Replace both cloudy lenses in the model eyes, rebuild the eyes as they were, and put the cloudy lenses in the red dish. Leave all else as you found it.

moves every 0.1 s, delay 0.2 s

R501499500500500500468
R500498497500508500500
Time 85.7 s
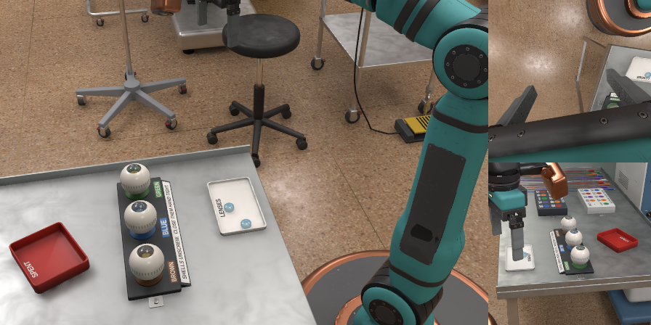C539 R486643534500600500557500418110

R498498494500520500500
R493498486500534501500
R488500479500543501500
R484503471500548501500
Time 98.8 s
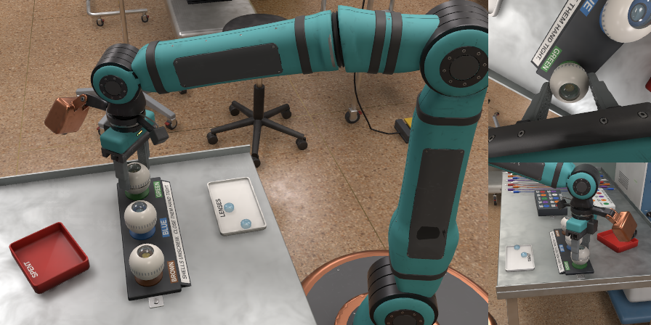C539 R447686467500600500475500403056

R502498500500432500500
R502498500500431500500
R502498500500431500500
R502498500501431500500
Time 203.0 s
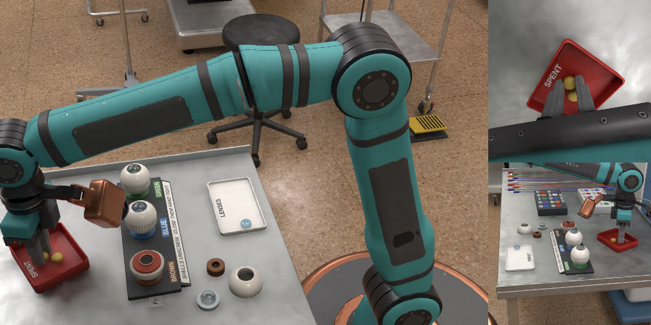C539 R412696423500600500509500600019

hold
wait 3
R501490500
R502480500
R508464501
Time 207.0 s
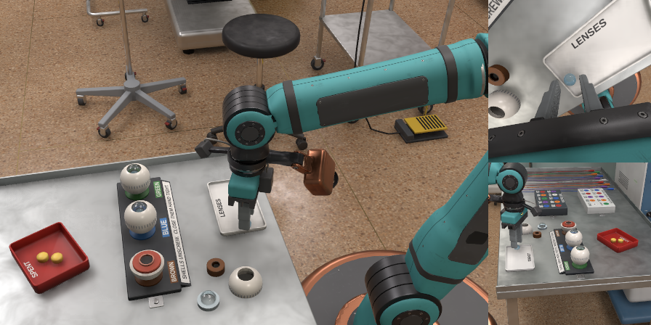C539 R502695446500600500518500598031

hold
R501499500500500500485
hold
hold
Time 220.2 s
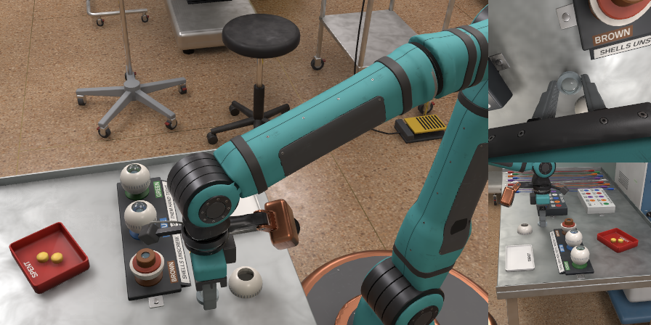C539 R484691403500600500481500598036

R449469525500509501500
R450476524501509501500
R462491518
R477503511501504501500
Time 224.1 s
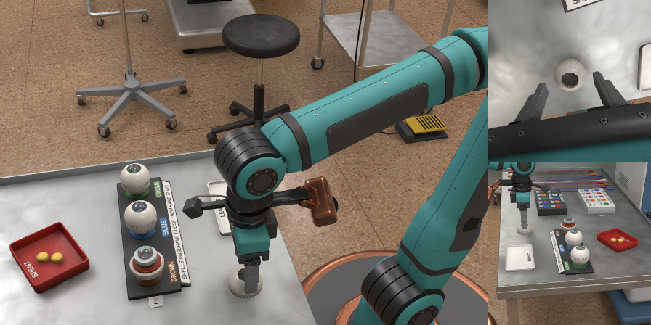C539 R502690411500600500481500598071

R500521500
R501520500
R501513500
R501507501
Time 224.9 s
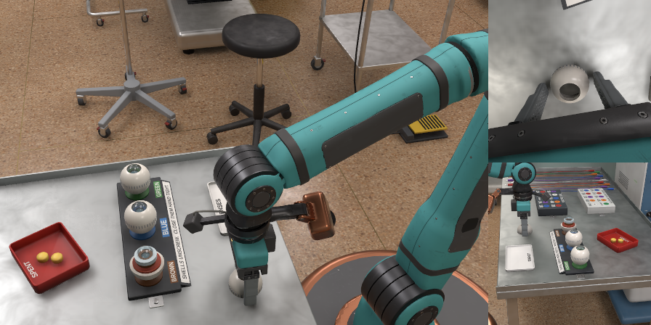C539 R502698411500600500481500598071

hold
hold
hold
hold
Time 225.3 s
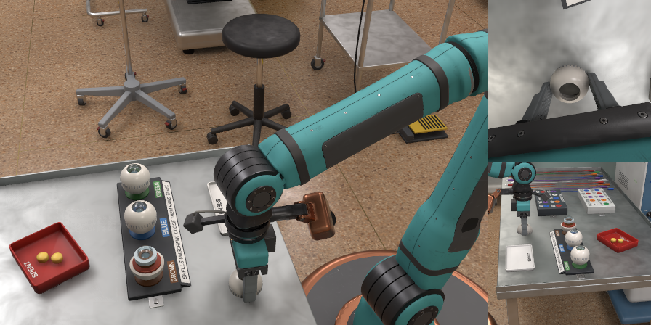C539 R502698411500600500481500598057

hold
R500490501
R498481501
R488470502500502500500
R476465502500504500500
R462463502500505500500
R454465503500506500500
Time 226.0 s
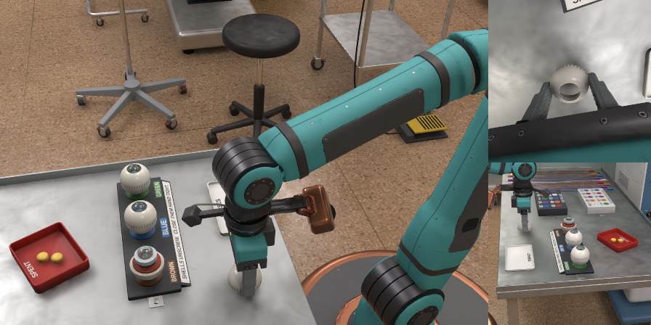C539 R501693411500600500481500598057

R449468504500506500500
R446471504500506500500
R445475505501505500500
R444481504501505501500
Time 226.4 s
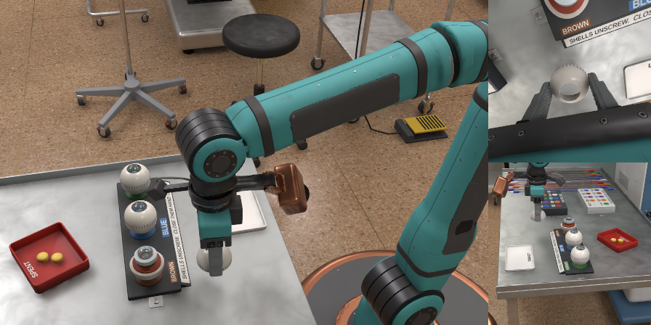C539 R486681412500600499488501599057

R449493504500504501500
R457505503500504501500
R473515503
R487518501
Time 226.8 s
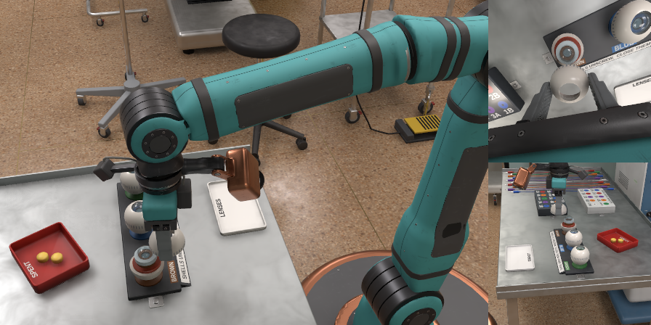C539 R465675413501600500494500600057

R497513500
R501506500
hold
hold
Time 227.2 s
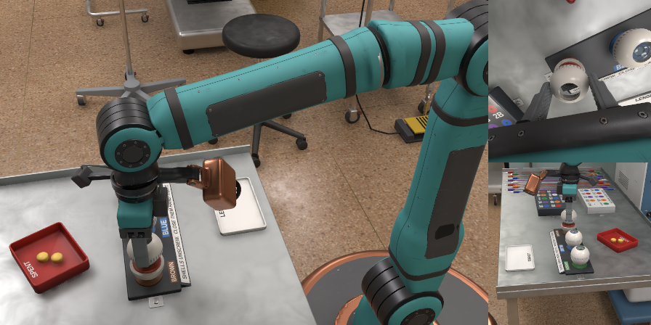C539 R460680413500600500496500600057

hold
R501506500
R501512500
R501515500
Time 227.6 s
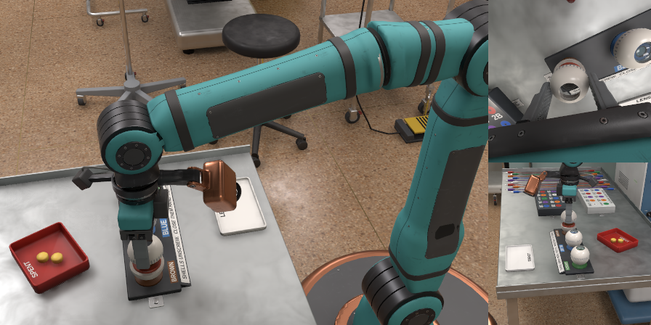C539 R460681414500600500496500600057

R501512500
R501507500
R501504500500503500500
R501501500500519500500
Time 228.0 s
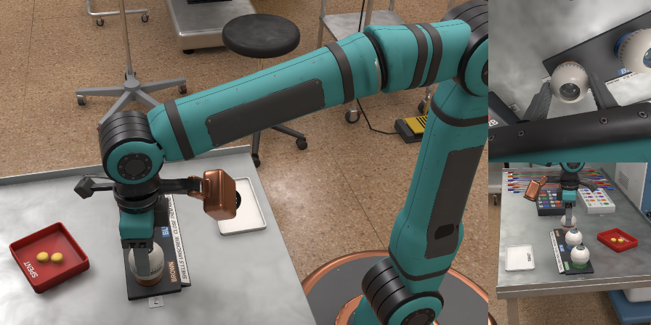C539 R460685413500600500496500600057

R501500500500538500500
R501500500500555500500
R501500500500564500500
R501500500500568500500
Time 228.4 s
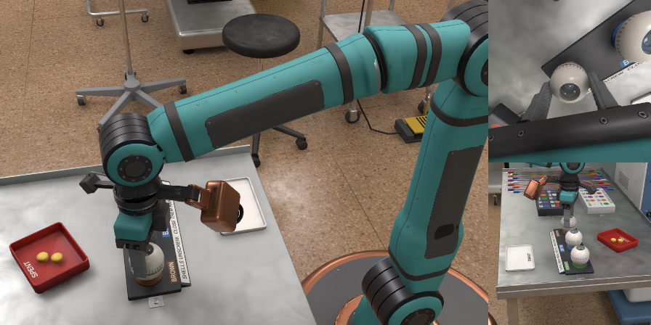C539 R460686414500600500531500595057

R501500500500570500500
R501500500500570500500
R501500500500570500500
R501500500500570500500
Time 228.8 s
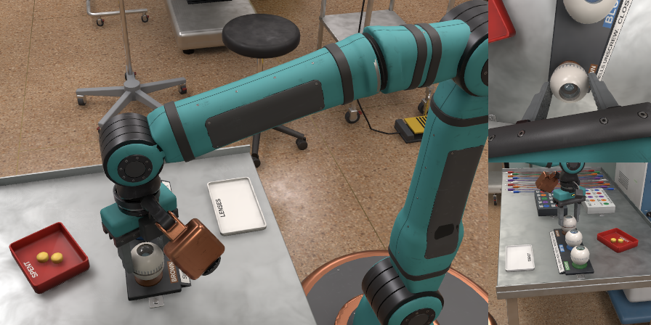C539 R460686414500600500585500552056

R501500500500570500500
R501500499500570500500
R501500499500570500500
R501500499500570500500
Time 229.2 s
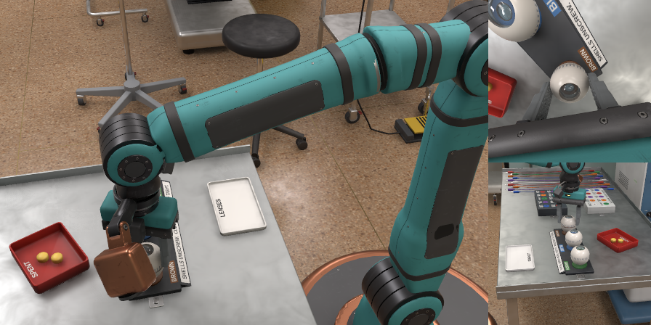C539 R460686414500600500593500463056

R501500500500571501500
R501500500500571501500
R501500500500570501500
R501500500500570500500
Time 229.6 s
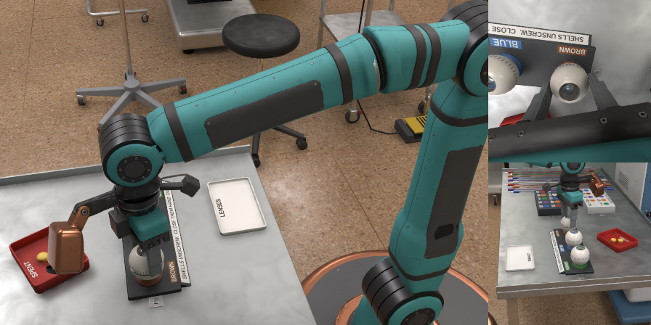C539 R460686414501600500545500411056

R501500500500570500500
R501500500500570500500
R501500500500570500500
R501500500501570500500
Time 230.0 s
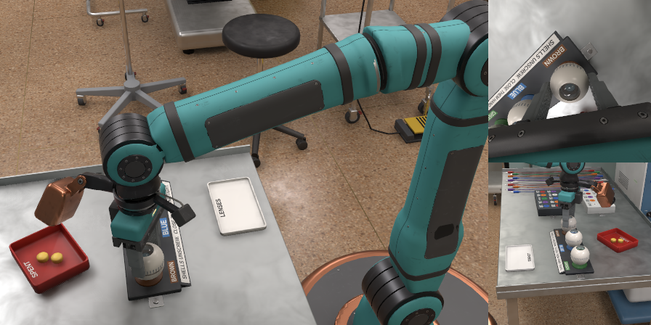C539 R460686414500600500465500406056

R501500500501570500500
R501500500500570500500
R501500500500570500500
R501500500500570500500
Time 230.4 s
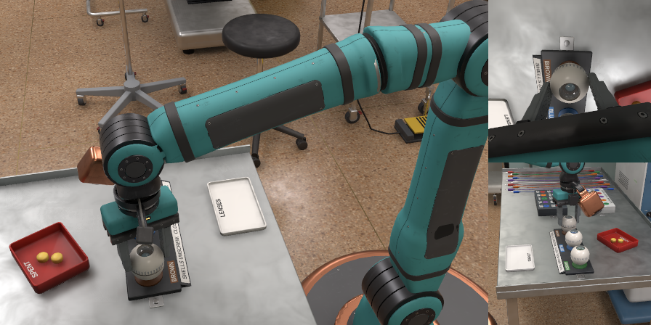C539 R460686414500600500404500472056

R501500500500570500500
R501500500500570500500
R501500500500563500500
R501500500500552500500
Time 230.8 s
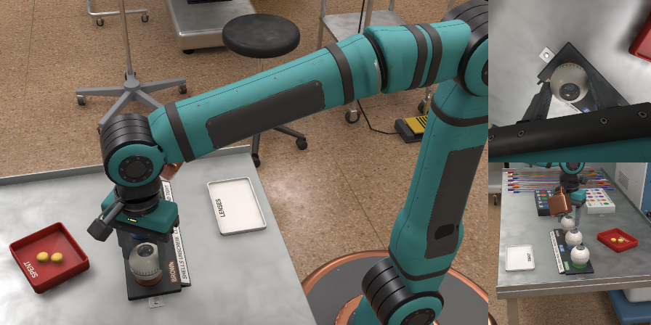C539 R460686414500600500410500543056

R501500500500534500500
R501500500500518500500
hold
hold
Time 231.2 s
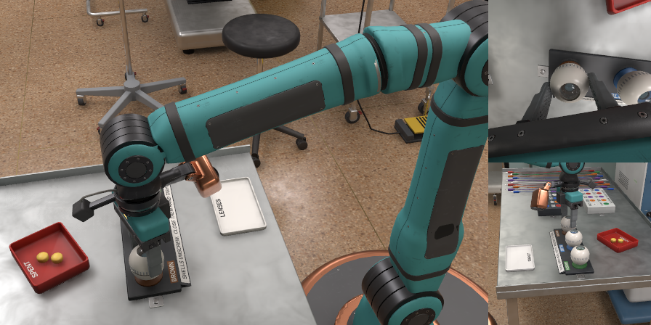C539 R460686414500600500448500585056

hold
R501500500500499500510
hold
hold
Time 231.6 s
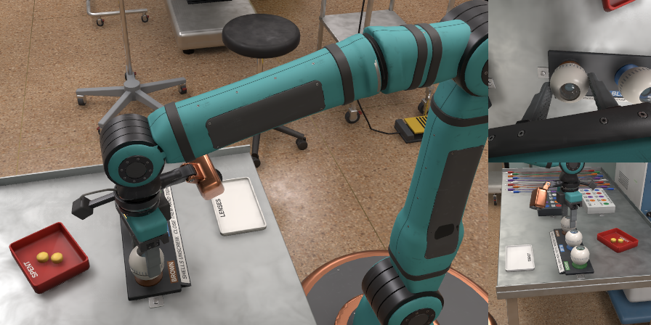C539 R460686414500600500450500587056

R501499500500500500500
R501499500500499500500
R501499500500485500500
R501498500500465500500
R502498500500447500500
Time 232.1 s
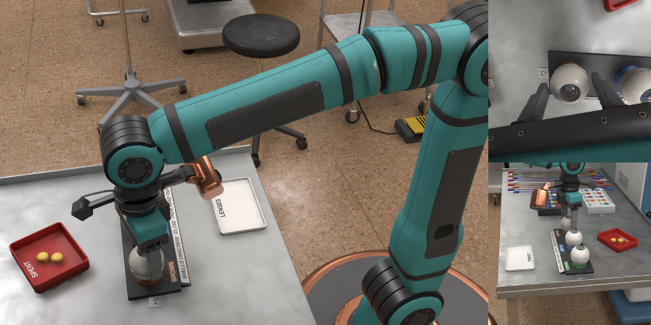C539 R460687413500600500449500586066

R501498500500436500500
R501499500500432500500
R501499500500430501500
R501499500500430501500
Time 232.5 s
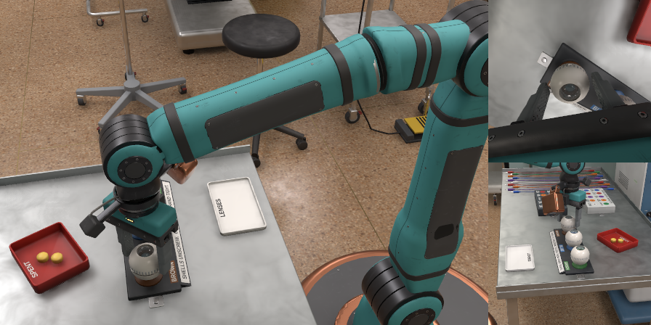C539 R460686413500600500409500542066

R501498500500430501500
R501498501500430500500
R501499501500430500500
R501499500500429501500
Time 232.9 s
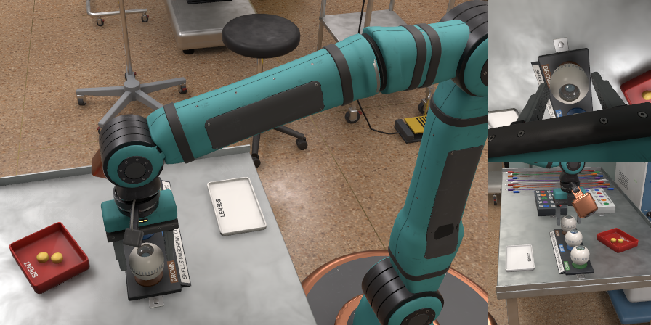C539 R460686413500600500413500451066

R501499500500429501500
R501499500500430501500
R501499500500430500500
R501499500499430500500
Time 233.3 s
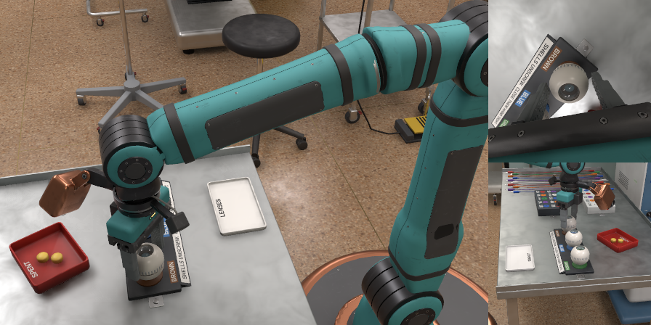C539 R460686413500600501478501402066

R501499500499430500500
R501499501499432500500
R502499501500440500500
R501498500500452500500
